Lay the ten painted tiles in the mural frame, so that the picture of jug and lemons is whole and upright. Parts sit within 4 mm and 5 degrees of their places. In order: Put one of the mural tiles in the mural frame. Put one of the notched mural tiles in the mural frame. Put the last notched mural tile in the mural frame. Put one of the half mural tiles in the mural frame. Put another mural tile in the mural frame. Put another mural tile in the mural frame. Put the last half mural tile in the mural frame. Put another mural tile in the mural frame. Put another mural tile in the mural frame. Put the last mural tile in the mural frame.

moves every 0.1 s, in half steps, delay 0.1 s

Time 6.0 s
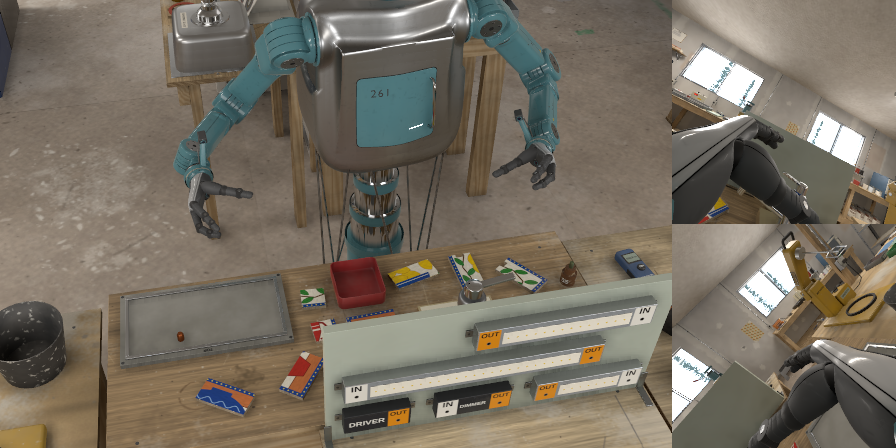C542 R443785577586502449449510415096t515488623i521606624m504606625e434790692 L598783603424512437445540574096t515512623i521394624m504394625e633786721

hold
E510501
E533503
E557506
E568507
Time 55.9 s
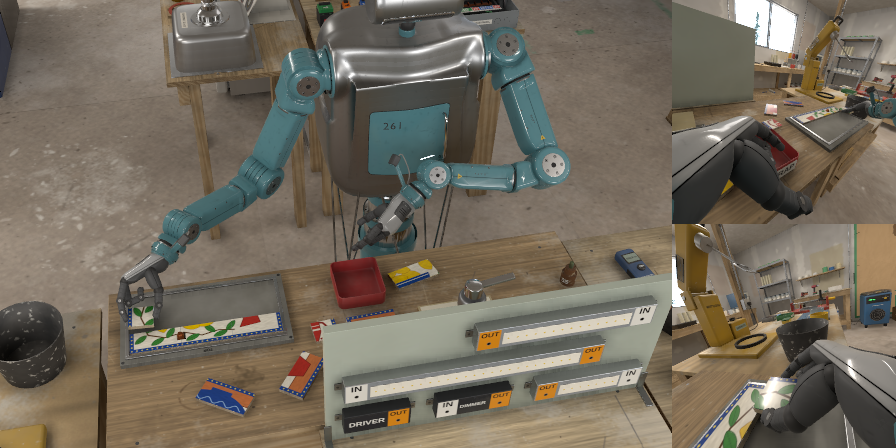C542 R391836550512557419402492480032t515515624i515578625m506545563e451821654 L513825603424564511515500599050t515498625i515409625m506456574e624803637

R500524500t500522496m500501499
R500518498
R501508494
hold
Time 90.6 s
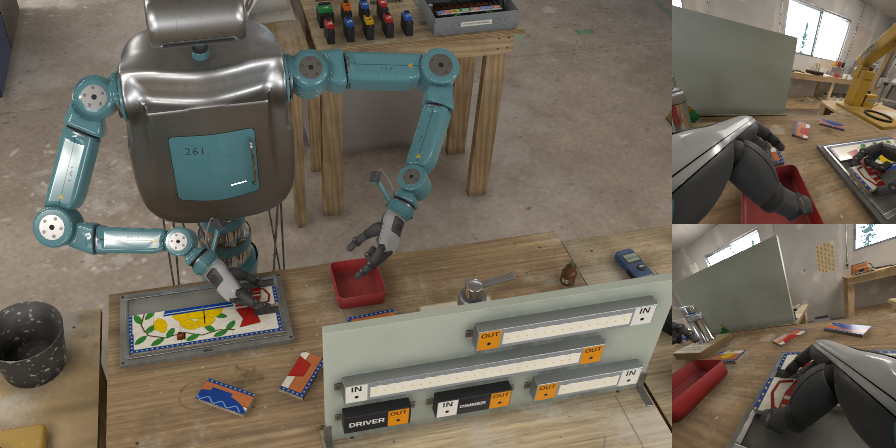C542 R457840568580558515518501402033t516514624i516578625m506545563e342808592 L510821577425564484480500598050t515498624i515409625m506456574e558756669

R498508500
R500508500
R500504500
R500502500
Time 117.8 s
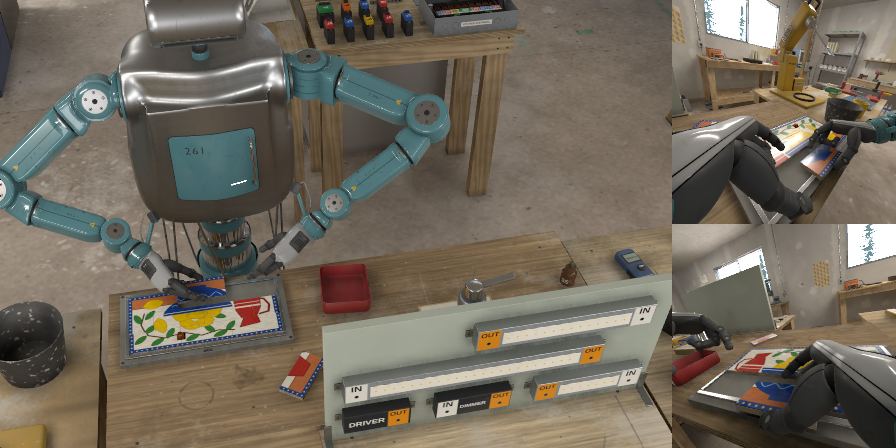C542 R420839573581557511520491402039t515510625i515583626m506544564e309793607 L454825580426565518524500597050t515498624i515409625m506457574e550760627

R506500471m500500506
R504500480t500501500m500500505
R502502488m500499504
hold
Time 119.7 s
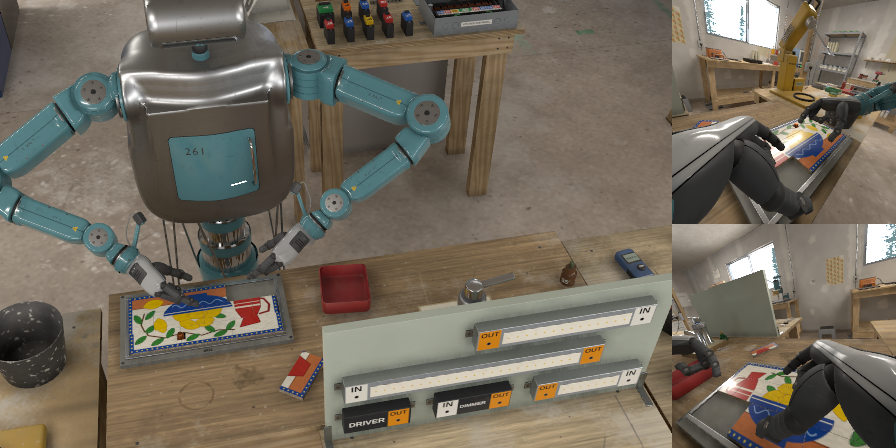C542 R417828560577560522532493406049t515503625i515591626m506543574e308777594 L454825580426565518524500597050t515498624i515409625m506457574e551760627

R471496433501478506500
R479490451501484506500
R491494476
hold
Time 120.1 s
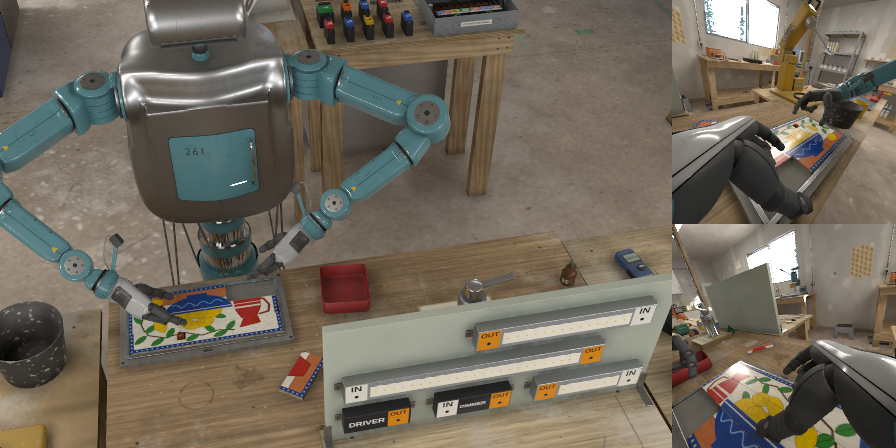C542 R411828546570563534547495412049t515503625i515591626m506543574e314762583 L455825580426565518524500597050t515498624i515409625m506457574e551760627

R500500502
hold
B500501501
B504505509
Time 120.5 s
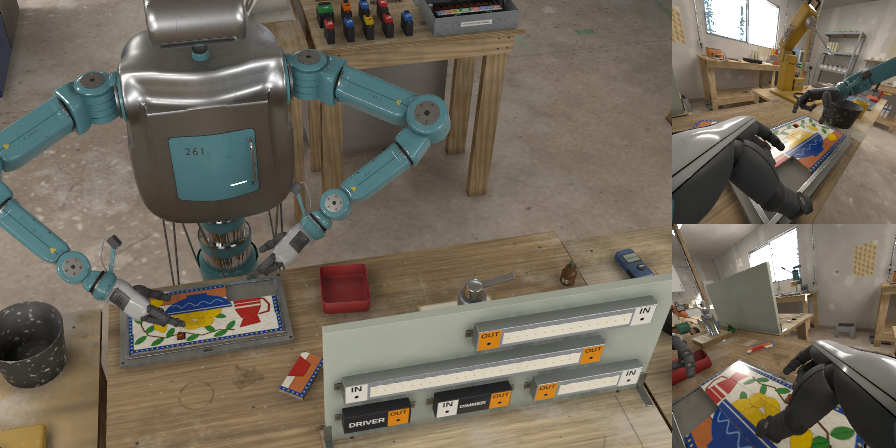C542 R411828546569564534547496412049t515503625i515591626m506543574e314761582 L454825580426565518524500597050t515498624i515409625m506457574e551760627

B510513525
B517522541
B522529554
B525533562
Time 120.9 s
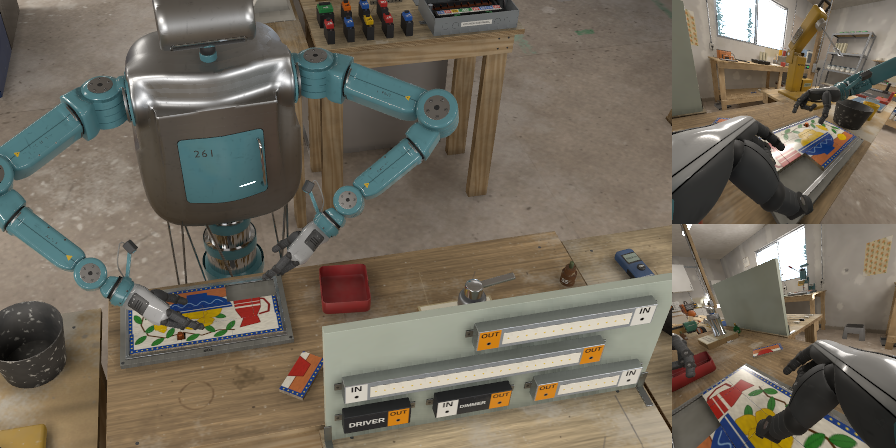C542 R425828543567563539553496416049t515503625i515591626m506543574e326761572 L466825580425565513517500599050t515498624i515409625m506457574e559760633

B525535565
B524533562
B521529554
B516522542
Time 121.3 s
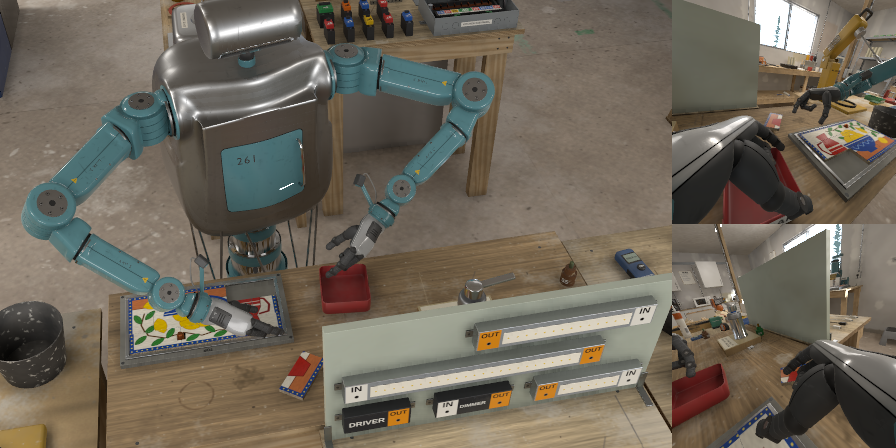C542 R467828539558564551569496428049t515503625i515591626m506543574e363761548 L500825583424565498497500600050t515498624i515409625m506457574e580760653

B510514527
hold
hold
R495502497 B500500500
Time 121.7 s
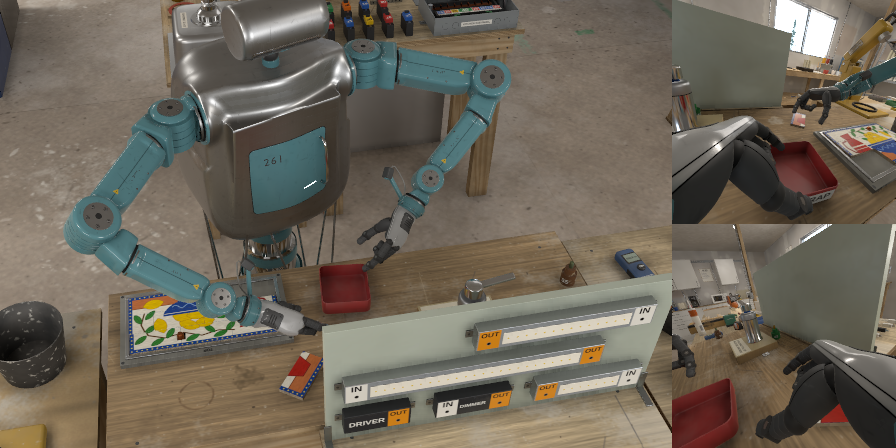C542 R486828540553564556575496434049t515503625i515591626m506543574e382761540 L515825587424565491488500599050t515498624i515409625m506457574e588760664

R497508482499494502500
R500512462498488503500
R493504439498484503500
R487494426499482506500
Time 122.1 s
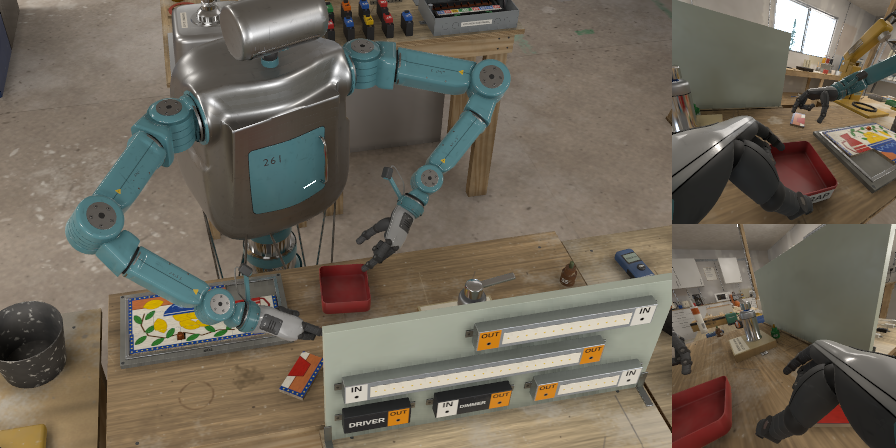C542 R485829536550565558578496437049t515503625i515591626m506543574e385760539 L515825587424565491488500599050t515498624i515409625m506457574e588760664

R489496423499480506500
R490510428496480507500e552510488
R491532445497482505500e552534492
R494546464497484505500e551544496
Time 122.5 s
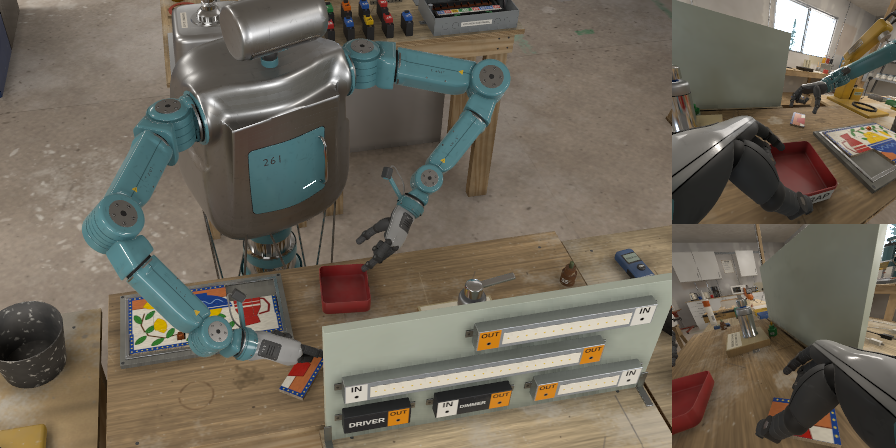C542 R482829521539567563586498449049t515503625i515591626m506543574e396757535 L515825587424565491488500599050t515498624i515409625m506457574e588760664

R498546480498488503500e545540499
R500538488499492502500
R500522496497496501500
R499508497
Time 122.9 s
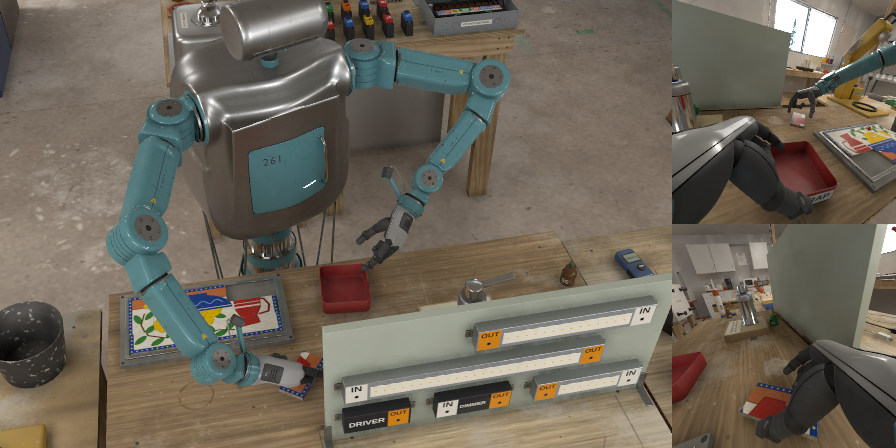C542 R481838516531569566591500458049t515503625i515591626m506543574e405766535 L515825587424565491488500599050t515498624i515409625m506457574e588760664

hold
R500500500
hold
R503510499t501505500i500495500
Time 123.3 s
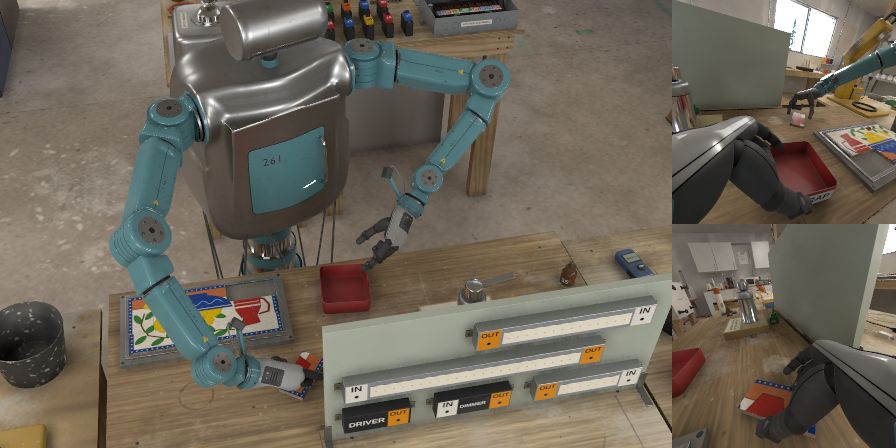C542 R481839515530569565591500458049t515503625i515591626m506543574e406766535 L515825587424565491488500599050t515498624i515409625m506457574e588760664

R503526499t501510500i500490500
R504532500502500501500t500511500i500489500
R503522499t500510500i500489500
R502512501t500501500i500498500
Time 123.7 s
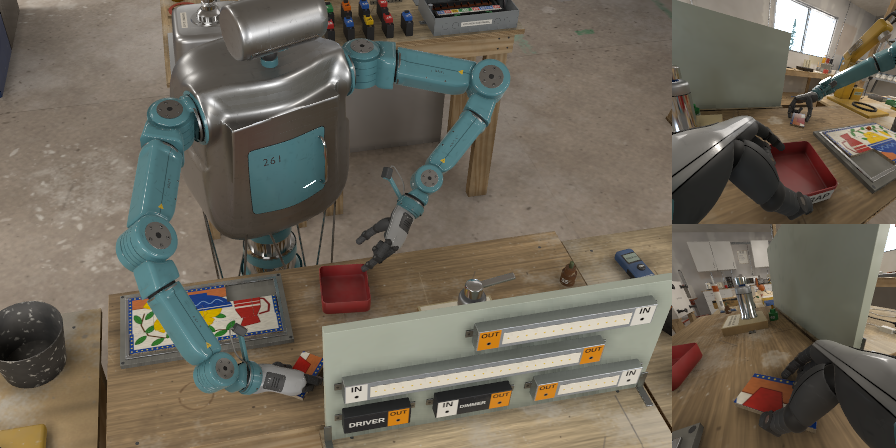C542 R482844515530569566591500458036t516512625i515581626m506543574e408770536 L515825587424565491488500599050t515498624i515409625m506457574e588760664

Rt499508499i500492499m500500498
Rt500516498i501485498m500500497
Rt499519497i501482497m500500497
Rt499522496i501478496m500500497
Ri501477495m500500497
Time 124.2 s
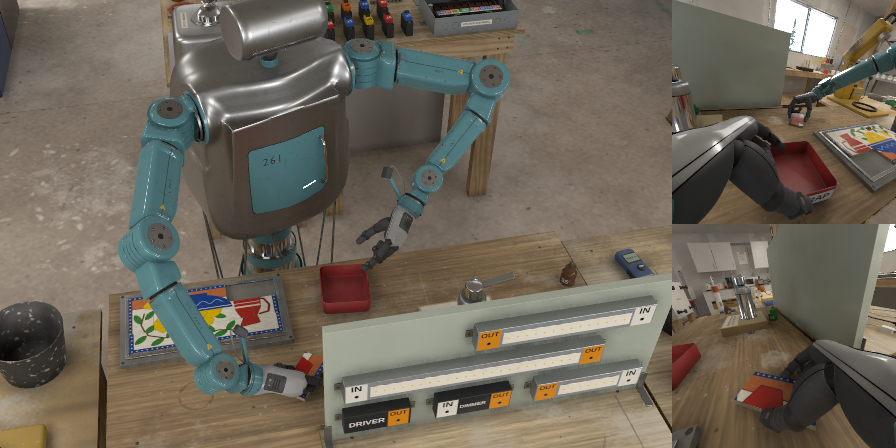C542 R482844515531569566591500458031t517515624i516579625m506543571e409771536 L515825587424565491488500599050t515498624i515409625m506457574e588760664

Rm500500497
Ri502478496m500500497
R496504502
R496498502m500500497
R496484507500494500500
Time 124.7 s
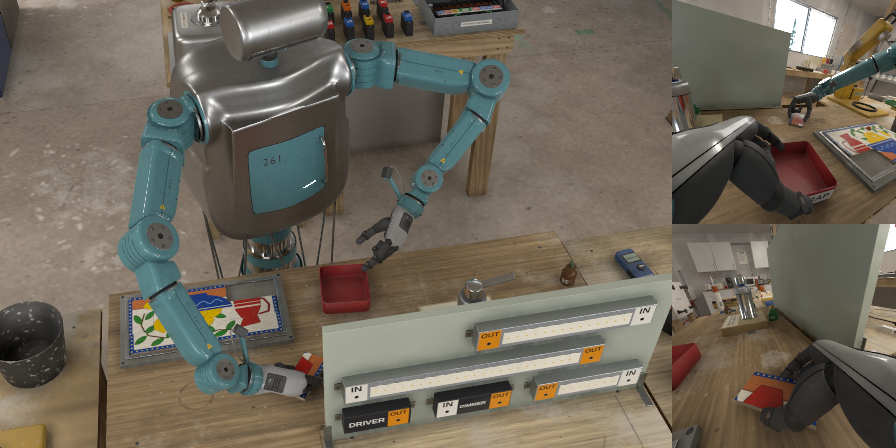C542 R482844515530569566591500458031t517515624i516579625m506543567e409770536 L515825587424565491488500599050t515498624i515409625m506457574e588760664

R493468512498488499500i501477495m500500497
R491462523498478499500
R488466530499468497500
R487474532501462498500t503521496i503478496m500502499e512498500
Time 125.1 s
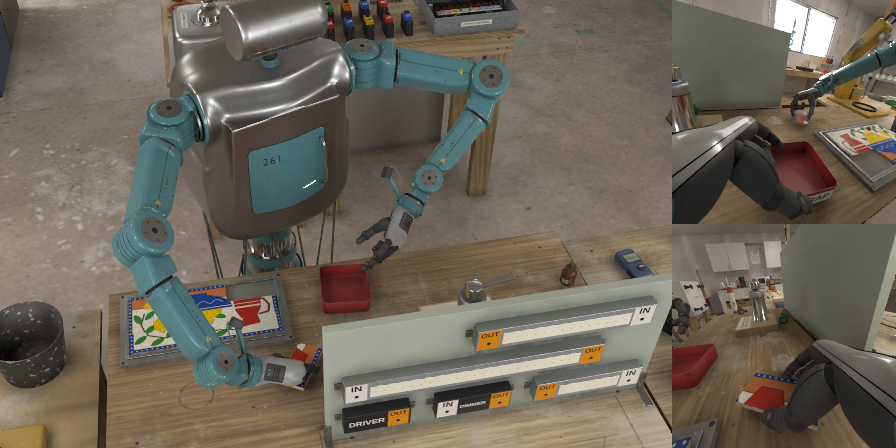C542 R480838519523570568595499469031t515515624i515579625m506543563e407766535 L515825587424565491488500599050t515498624i515409625m506457574e588760664

R486478534501460498500
R486484538499460497500
R486484538499460497500
R485488540501460498500
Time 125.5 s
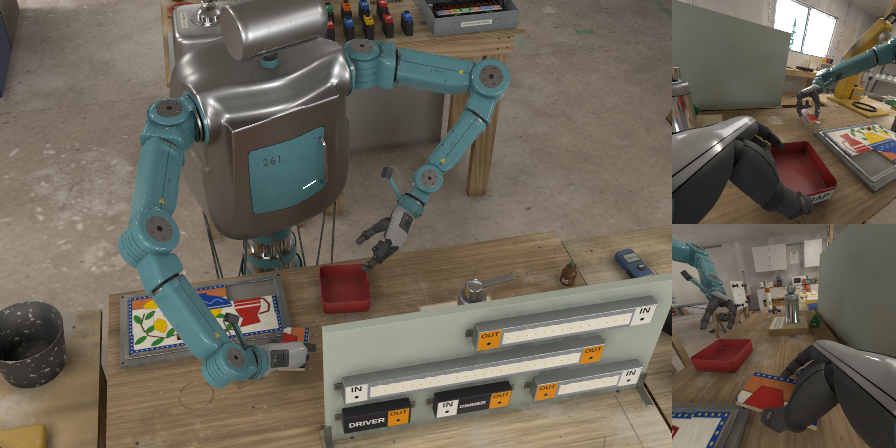C542 R476834527504570572600497497032t516515624i516579625m506545563e410766535 L515825587424565491488500599050t515498624i515409625m506457574e588760664

R485490540502462497500
R484494542502462497500
R485496543502460497500
R485496543501460498500
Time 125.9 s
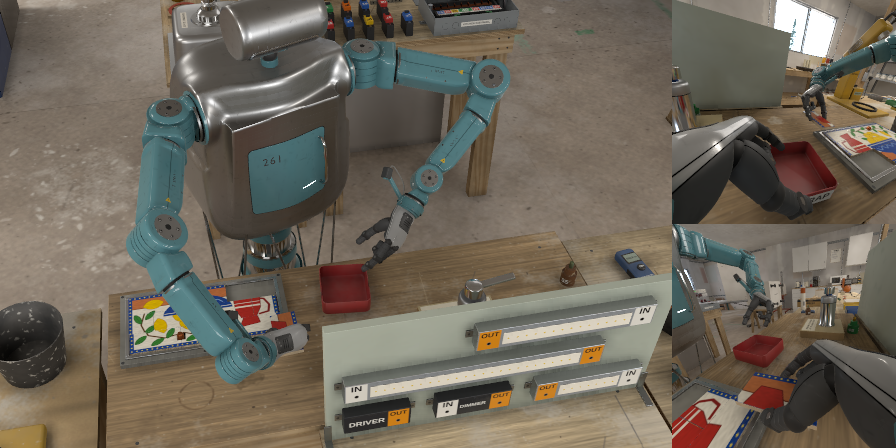C542 R472832535485569571597495525032t516515624i516579625m506545563e414765535 L515825587424565491488500599050t515498624i515409625m506457574e588760664

R484498542501460498500
R484500542501460498500e515504502
R484500542502460497500e515504502
R484500542502462497500
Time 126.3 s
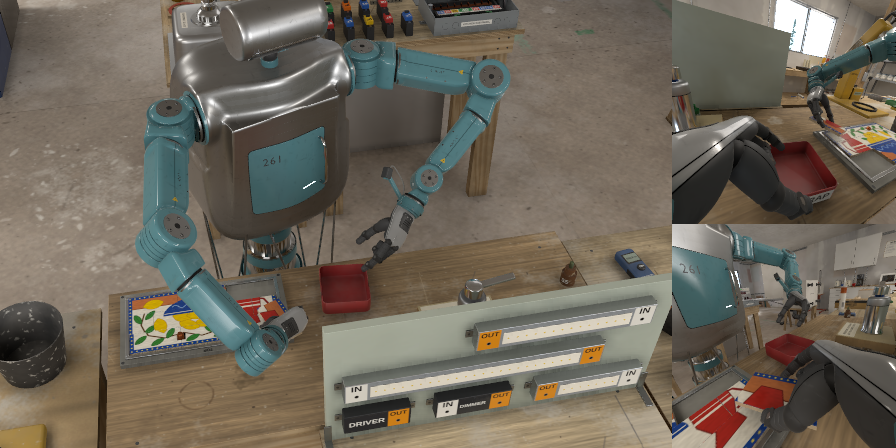C542 R468832544466569564585493552032t516515624i516579625m506545563e418765535 L515825587424565491488500599050t515498624i515409625m506457574e588760664

R483498543501462498500
R484498544503462499500
R484498544503460499500
R483500543504460498500
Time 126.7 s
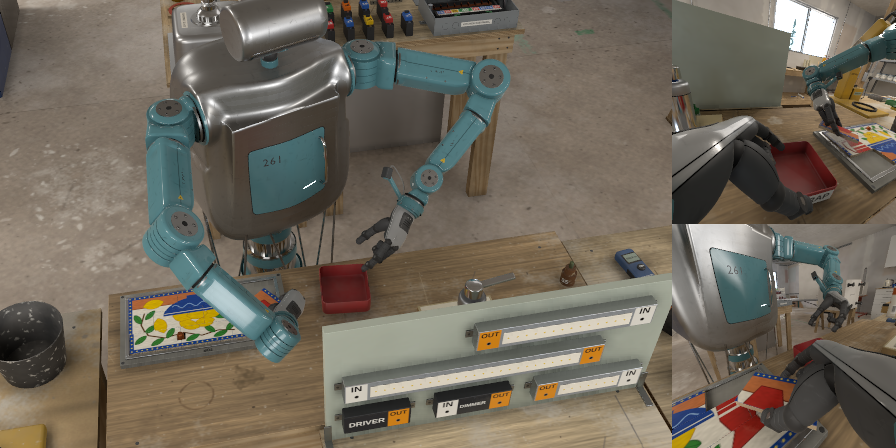C542 R464832553451569553567491574032t516515624i516579625m506545563e422764535 L515825587424565491488500599050t515498624i515409625m506457574e588760664

R483500543504460498500
R483500543503462499500
R483500546503462499500
R482500545503462499500
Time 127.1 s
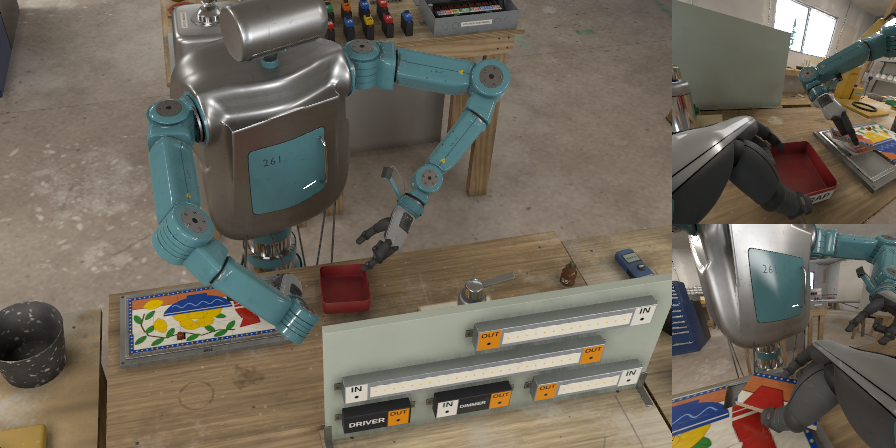C542 R460832561438569538543489590032t516515624i516579625m506545563e427763536 L515825587424565491488500599050t515498624i515409625m506457574e588760664

R482500545503460499500
R483500543503460499500
R482502545503462499500
R482502545503462499500
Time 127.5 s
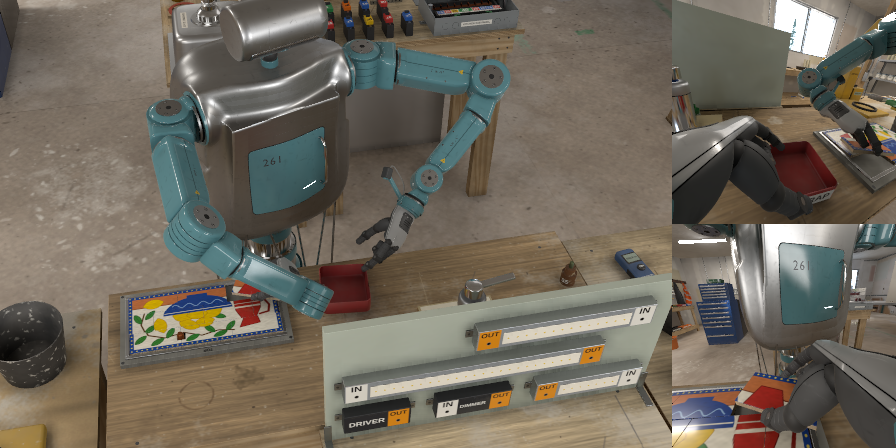C542 R455832570430569520515487598032t516515624i516579625m506545563e432762537 L515825587424565491488500599050t515498624i515409625m506457574e588760664

R482504545503462499500
R483508543504464500500
R484516537503468502500
R489516526502476501500
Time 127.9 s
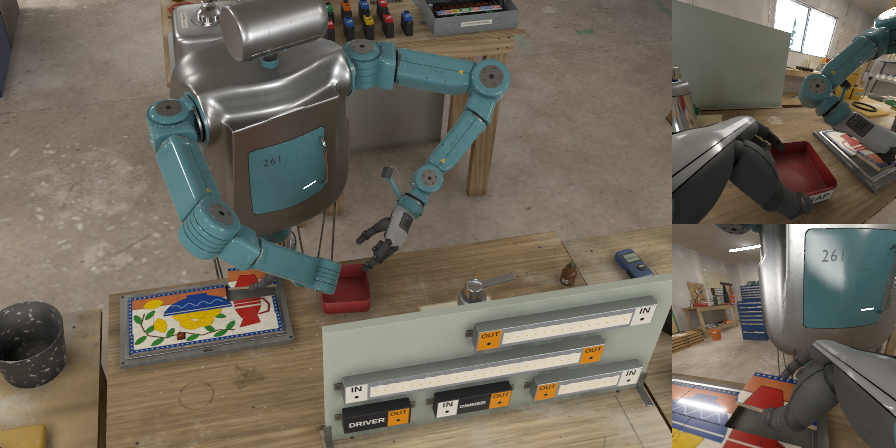C542 R451834579427568502488484598032t516515624i516579625m506545563e439763540 L515825587424565491488500599050t515498624i515409625m506457574e588760664

hold
R498502503
hold
hold
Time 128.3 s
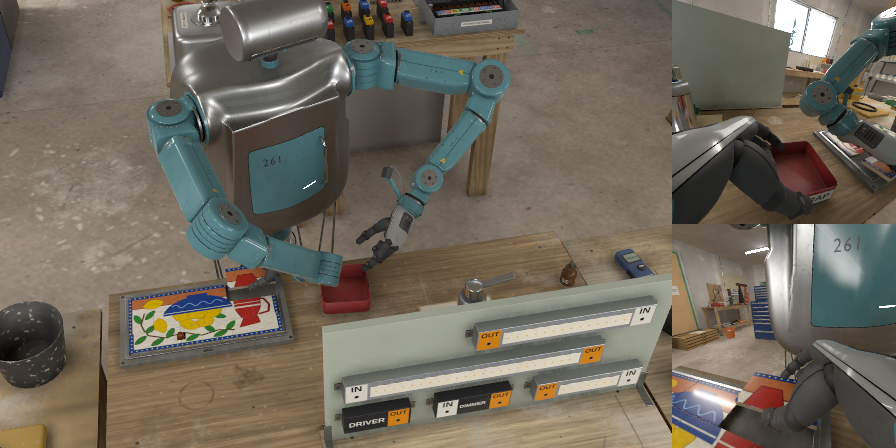C542 R450836581427568496480484597032t516515624i516579625m506545563e442765541 L515825587424565491488500599050t515498624i515409625m506457574e588760664

R498502499e491510499
R497506498499502502500e488518500
R497512498e490520501
R498516499e494520501
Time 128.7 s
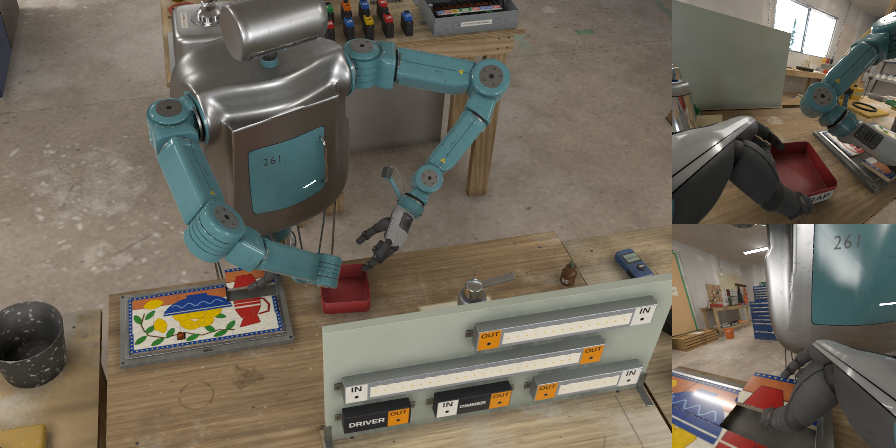C542 R450836581427568497481484597032t516515624i516579625m506545563e440767541 L515825587424565491488500599050t515498624i515409625m506457574e588760664

R498510499t503521496i501478496e496514500
R497504498
R498504499
R500506500
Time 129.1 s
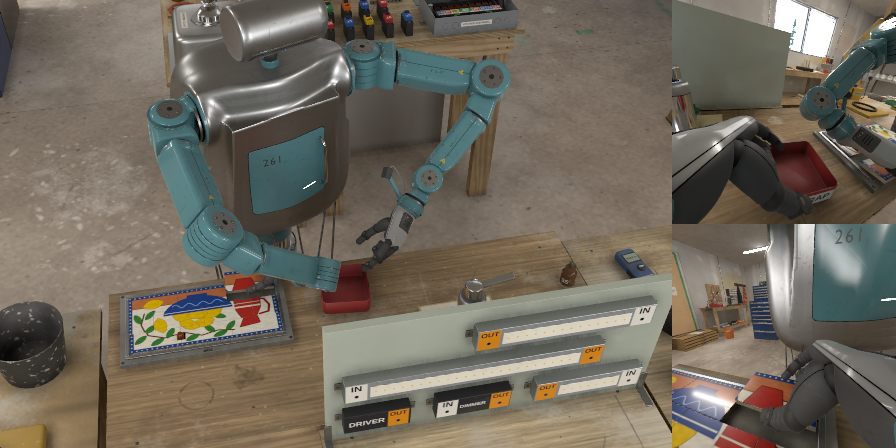C542 R449838580427568497481484597032t517515624i514579625m506545563e439769541 L515825587424565491488500599050t515498624i515409625m506457574e588761664

R500508500
hold
R500502500
hold
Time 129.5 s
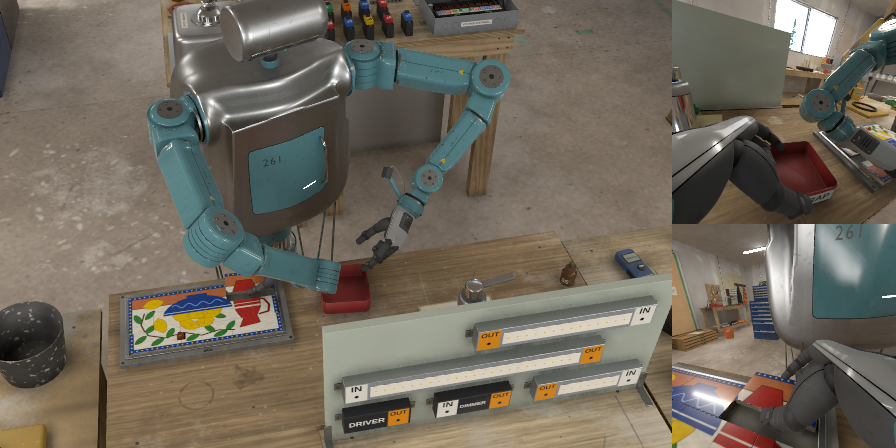C542 R449840580426568497481484597032t517515624i514579625m506545563e440770542 L515825587424565491488500599050t515498624i515409625m506457574e588760664

hold
R499500502t500511499i502489499
R499500502497500501500t499500500i500499500
R501498503486500496500t500499500i500501500
R501494503475500491500t500499500i499501500
R501490506470500491500t501498500i500502500
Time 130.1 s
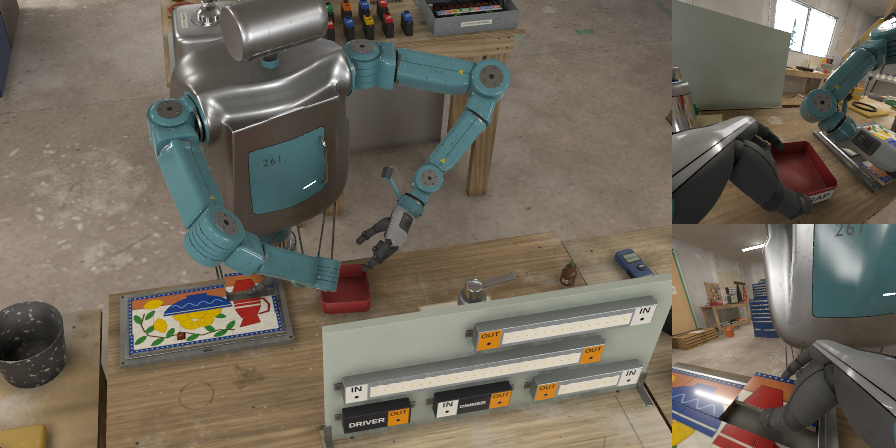C542 R449840581427568494481489598035t517513624i514580625m506545563e440769541 L515825587424565491488500599050t515498624i515409625m506457574e588761664

R501492503469500493500t500498500i500502500e500476496
R505498489480500495500t499496500i500504500m500499504e490498496
R506502471i501503500m500498507e488506497
R506502464t498498500m500498507e494504499
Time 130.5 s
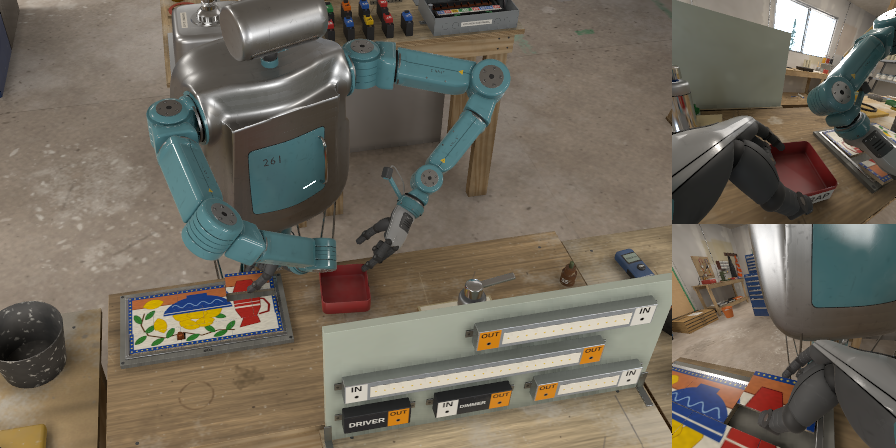C542 R450838580431569480481509598038t517511625i514583625m506545564e439764540 L515825587424565491488500599050t515498624i515409625m506457574e588760664

R507500469i501500500m500500506
R505500480m500500505
R503500488i501499500
Ri500499500
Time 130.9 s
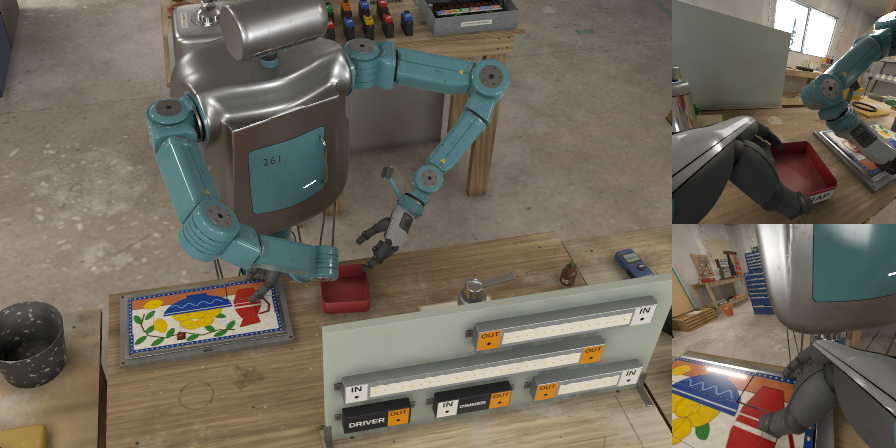C542 R451839574431570480481509598041t515509624i515586625m506543572e438765540 L515825587424565491488500599050t515498624i515409625m506457574e588760664

hold
Ri500498500
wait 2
R499498502t500494500i500505500
R499494506i500506500
R499482506t500495500i500506500
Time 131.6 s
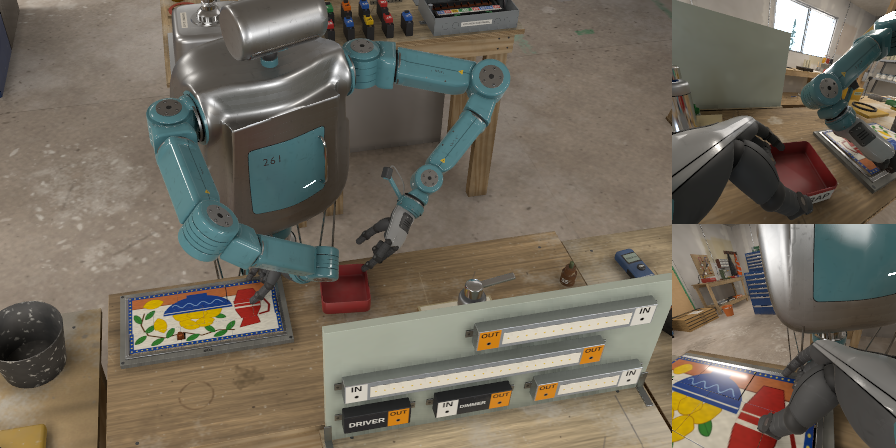C542 R451838573431570480481509598045t515506625i515588625m506543574e438764540 L515825587424565491488500599050t515498624i515409625m506457574e588760664

R500468504i500502500
R497460501499508502500
R495458497501516503500
R491460495502528501500
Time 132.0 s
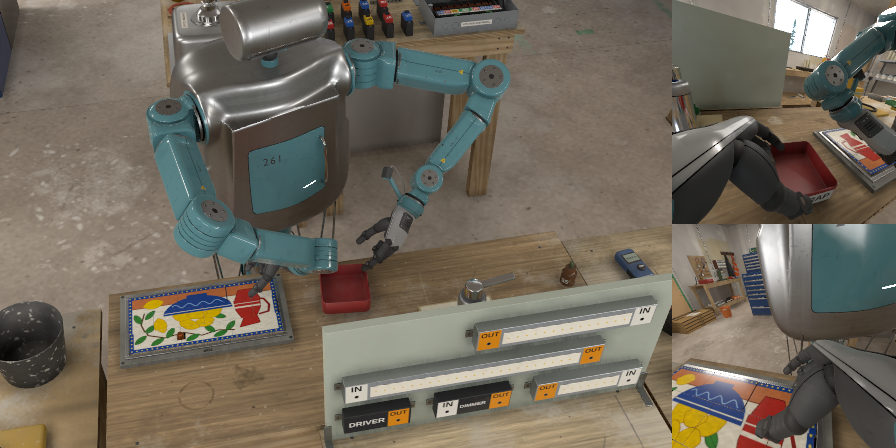C542 R451833574431569481483510598050t515503625i515592625m506543574e436761539 L515825587424565491488500599050t515498624i515409625m506457574e588760664

R490464494502536501500
R490468494502538501500
R490468494502538501500
R490468494502540501500
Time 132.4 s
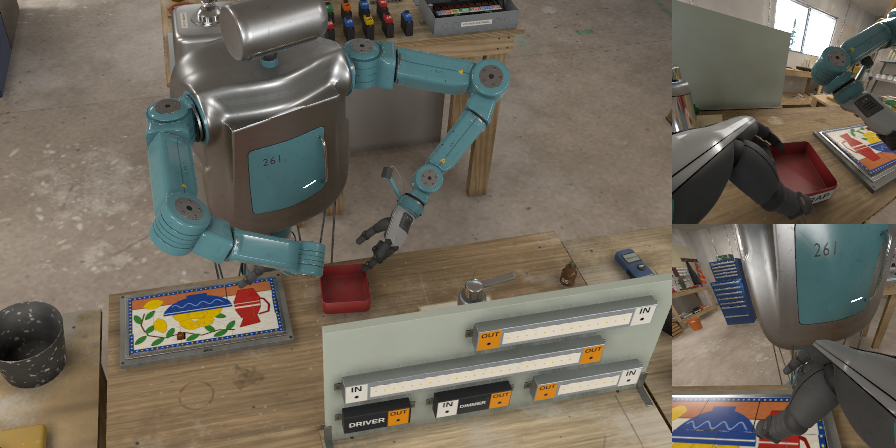C542 R448824574428569501509508599050t515503625i515592625m506543574e426756535 L515825587424565491488500599050t515498624i515409625m506457574e588760664

R488468493503540502500
R488468493503538502500
R486468492502538501500
R485468493502538501500
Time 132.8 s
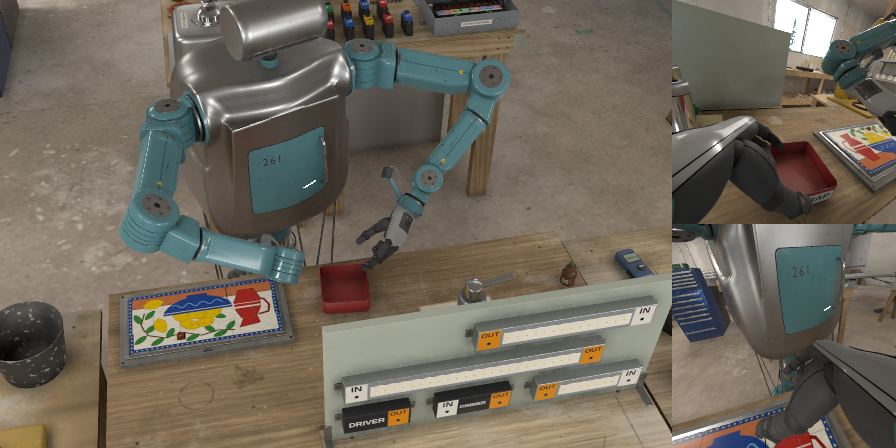C542 R446817573430568522537507593050t515503625i515592625m506543574e413753534 L515825587424565491488500599050t515498624i515409625m506457574e588760664

R483470494502538501500
R481470493503538499500
R479472492503538499500
R476474493502540501500
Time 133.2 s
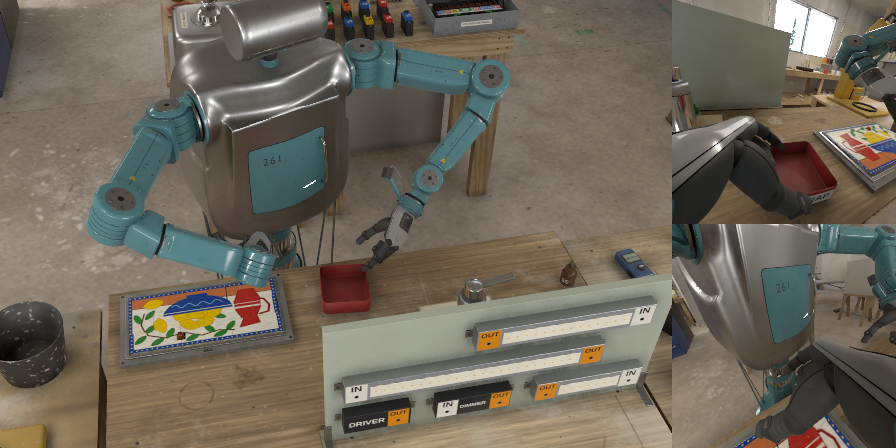C542 R443810572440568542561506579050t515503625i515592625m506543574e397750535 L515825587424565491488500599050t515498624i515409625m506457574e588760664

R472478492502540501500
R468486492503538499500
R464496490503538499500
R464504490503538499500
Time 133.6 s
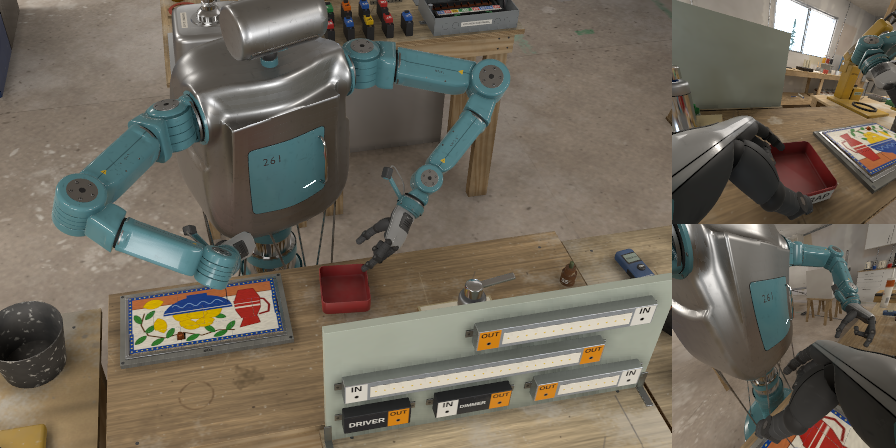C542 R437807571455567559581505558050t515503625i515592625m506543574e379749541 L515825587424565491488500599050t515498624i515409625m506457574e588760664

R463508491503538499500
R463510491503538499500
R462510493502538501500
R462512493500538500500
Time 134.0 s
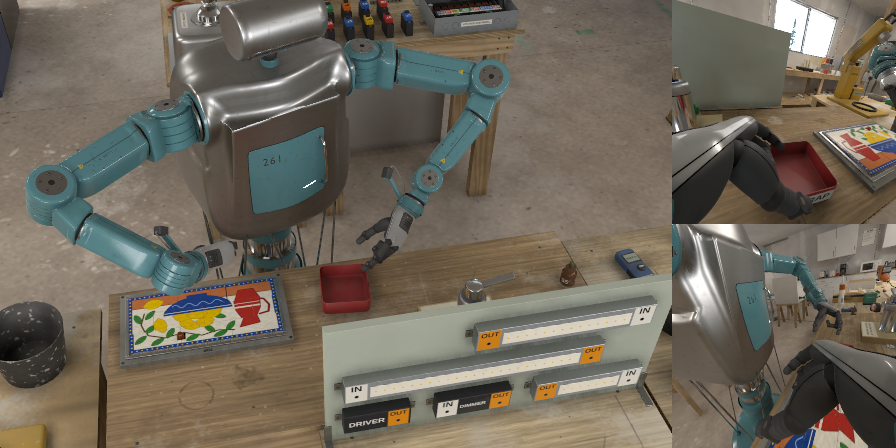C542 R430808570473566570594503533050t515503625i515592625m506543574e362752551 L515825587424565491488500599050t515498624i515409625m506457574e588760664

R465512492501538498500
R465510492501538498500
R462510493501538498500
R462508493501538498500
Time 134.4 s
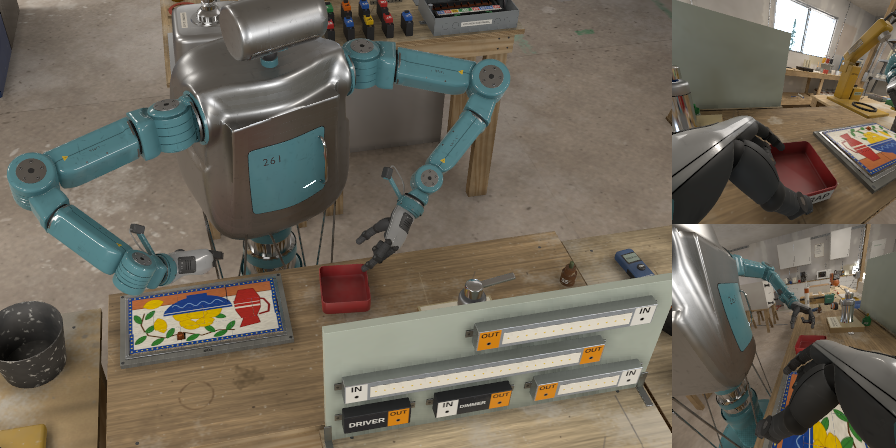C542 R423810568495566575600502505050t515503625i515592625m506543574e349755566 L515825587424565491488500599050t515498624i515409625m506457574e588760664

R461504495501538498500
R461498495501538498500
R464492494501538498500
R465486495501538498500
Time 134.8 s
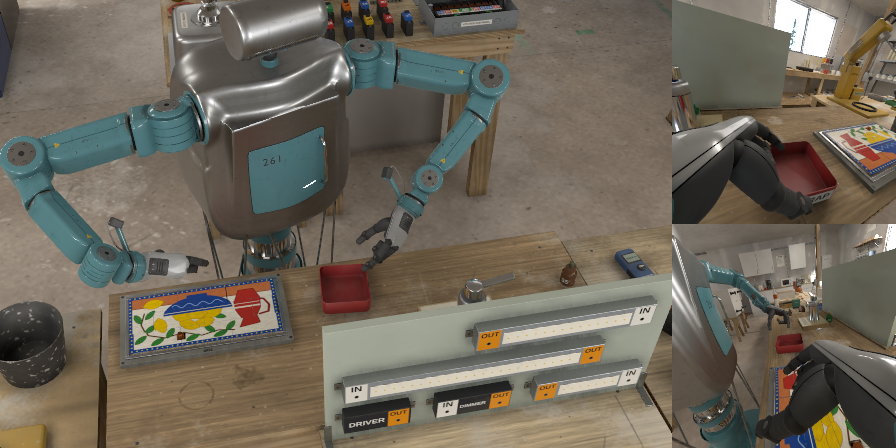C542 R416811567517565574597501476050t515503625i515592625m506543574e340757583 L515825587424565491488500599050t515498624i515409625m506457574e588760664

R467482496501538498500e480508589
R467480496501538498500
R469482497501536498500
R479490499500522500500
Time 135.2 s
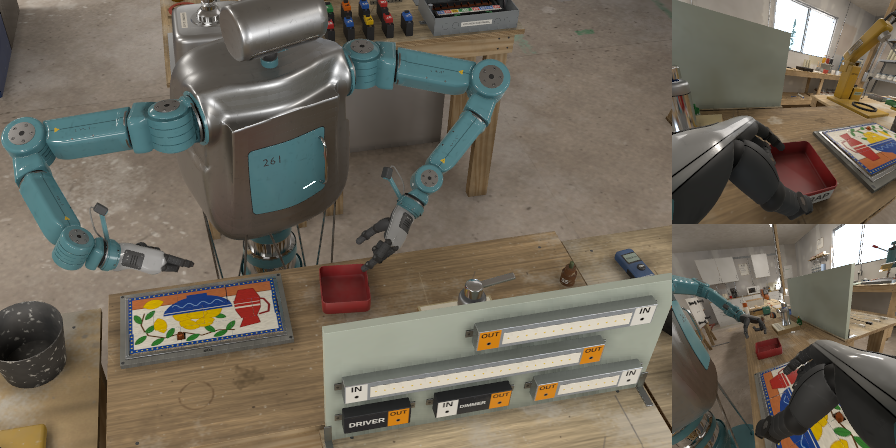C542 R410807566538564566587500450050t515503625i515592625m506543574e336758601 L515825587424565491488500599050t515498624i515409625m506457574e588761664

R493496500500508500500
R501500498
hold
hold
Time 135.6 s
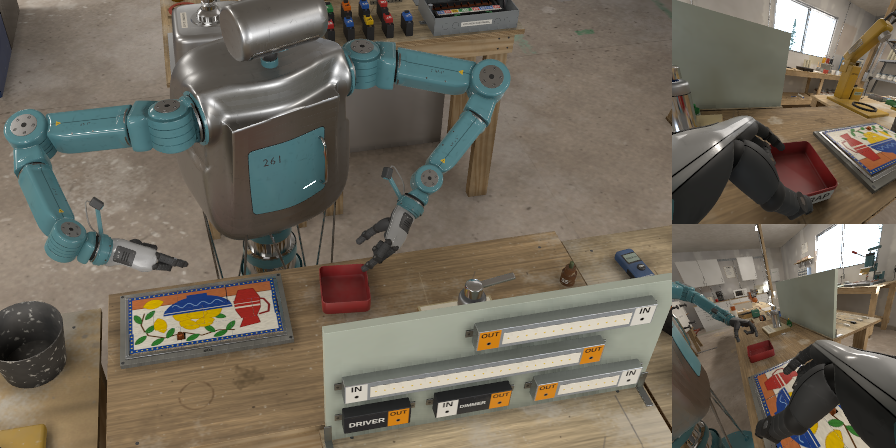C542 R408806566543564564583500444050t515503625i515592625m506543574e336758608 L515825587424565491488500599050t515498624i515409625m506457574e588760664

hold
hold
hold
hold
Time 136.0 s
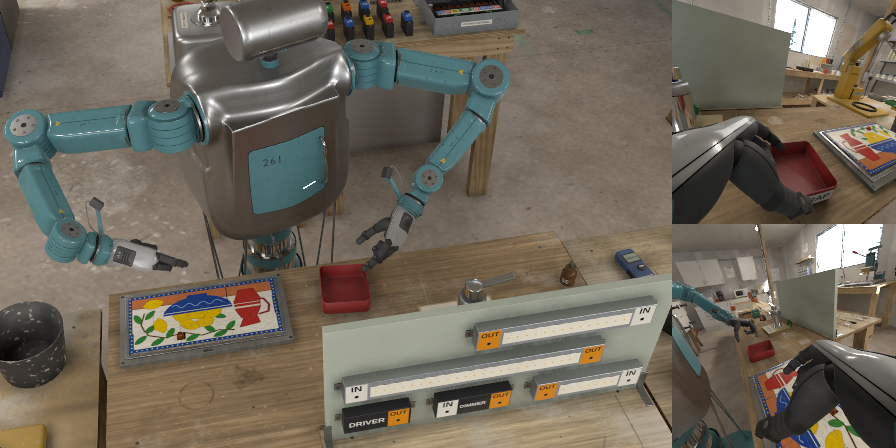C542 R408806566543564564583500444050t515503625i515592625m506543574e336758608 L515825587424565491488500599050t515498624i515409625m506457574e588760664

hold
hold
hold
hold
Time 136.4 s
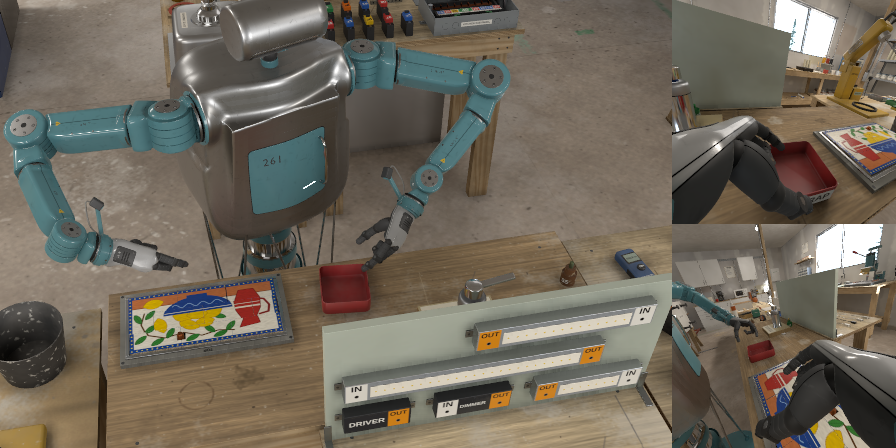C542 R408806566543564564583500444050t515503625i515592625m506543574e336758608 L515825587424565491488500599050t515498624i515409625m506457574e588760664

done
